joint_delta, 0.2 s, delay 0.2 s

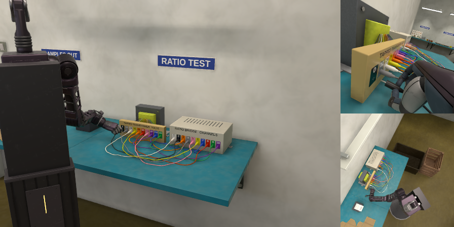R joints 18 2 32 63 -66 -79 128, 376 -468 38, 16 -49 -85, -74 -63 23, 1, tips 15 30 90, 15 50 91, 5 37 54, -9 36 48, -19 35 44. Torso joints 808. Base. Camera -1385 -18 724, 87 -40 -30, -42 -91 0

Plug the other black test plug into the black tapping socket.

R508507503481499509505499t500504498i500497498m500501500r500500499l500500500 B500500500
